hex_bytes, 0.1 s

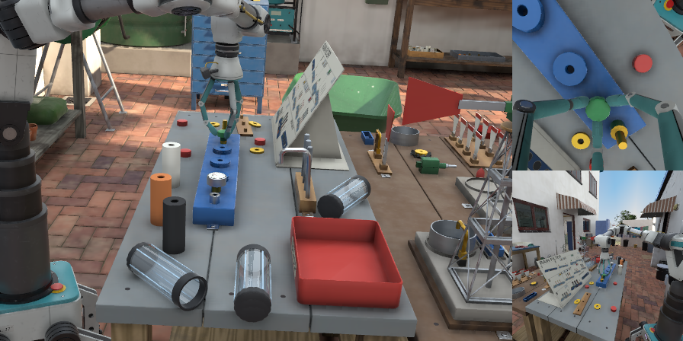R -56 504 1583, 0 100 0, -40 0 92, 28, tips 0 -19 198, 18 10 198, -19 10 198. Base. Camera 574, 2 36 93, 100 -6 0

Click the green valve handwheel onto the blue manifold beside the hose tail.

7FD7FD7F2800800800EC7800800800800800800800800800800800800
